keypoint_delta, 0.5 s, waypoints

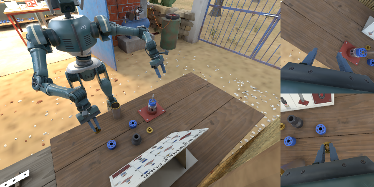R -248 625 381, 32 88 -34, -74 0 -67, 15. L 154 530 768, 41 86 -30, -58 -1 -82, 64. Base. Camera 725, 0 69 73, 100 1 0

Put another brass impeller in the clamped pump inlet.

R500448500495500495505500505 L500500500
